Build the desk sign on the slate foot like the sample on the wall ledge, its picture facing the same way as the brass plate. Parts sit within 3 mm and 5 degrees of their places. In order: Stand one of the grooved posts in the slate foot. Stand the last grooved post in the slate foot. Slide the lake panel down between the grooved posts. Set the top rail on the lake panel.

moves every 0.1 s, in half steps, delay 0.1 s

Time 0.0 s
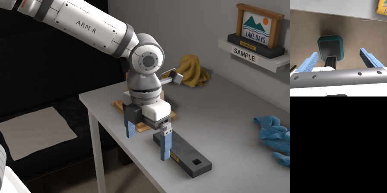C529 R495626412501600500566499425110e416522393

hold
B503500500
B510500500
B520500500
B529500500
B537500500
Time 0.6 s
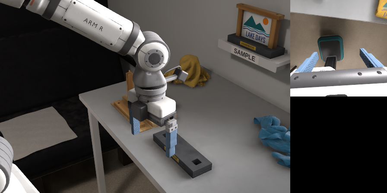C529 R500626416501600500566499425110e419522396

B543500500
B546500500
B547500500
B546500500
B542500500
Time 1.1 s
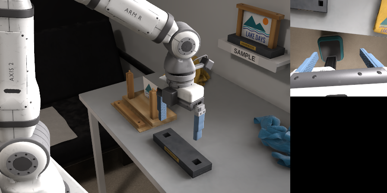C529 R518626432501600500566499425110e436522411

B536500500
B528500500
B519500499
B509500499
hold
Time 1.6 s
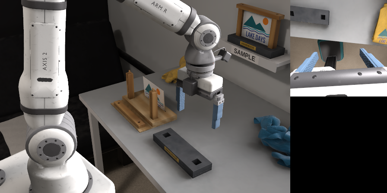C529 R529626442500600500566499425110e449522422

hold
hold
hold
R491506527500502500460 B500500500
R484514556500504500460
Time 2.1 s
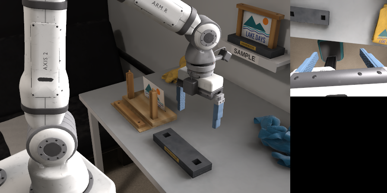C529 R529626442501600500566499425110e449522423

R478520581500504500460
R475524591500504500460
R473524596500504500460
R474524599500506500460
R474524599502506501462
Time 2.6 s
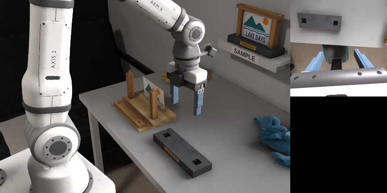C529 R523632465501600499563499422075e452523428

R475524597502504501500
R473526596502504501500
R474526599502506501500
R474524599502506501500
R474524599500506500500
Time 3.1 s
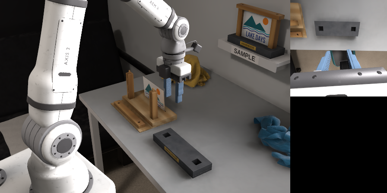C529 R516639492501600500559499419042e459525439

R472524598500506500500
R474524599502504501500
R474524599502504501500
R475524597502506501500
R474526599502506501500
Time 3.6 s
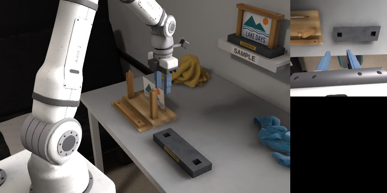C529 R509646519501600499555499417042e463532456

R474526599502504501500
R474524599500504500500
R474522594500506500500
R479520579
R485514558502502501500
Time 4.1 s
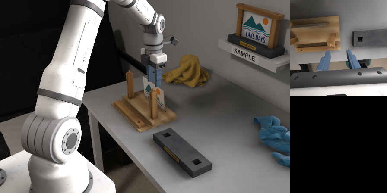C529 R502652545500600499551499414042e465542474

R493508529502502501500
R498502508
hold
hold
R506524496
